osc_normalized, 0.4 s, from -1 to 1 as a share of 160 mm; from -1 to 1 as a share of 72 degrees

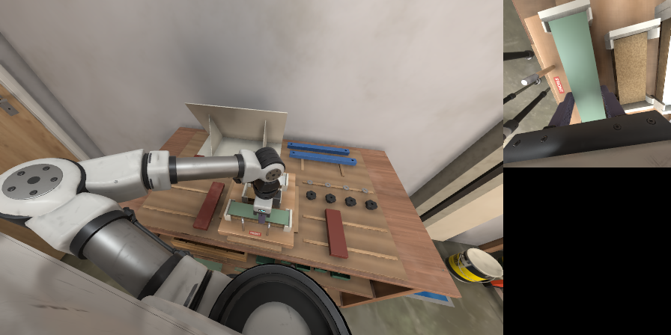R 523 78 86, 0 0 -100, 99 12 0, 49. Base. Camera 247 26 590, 66 22 -72, 32 -95 0

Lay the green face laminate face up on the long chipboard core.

[0.004, -0.003, -0.031, -0.001, 0.001, 0.006, -0.14, 0.000, 0.000, 0.000]
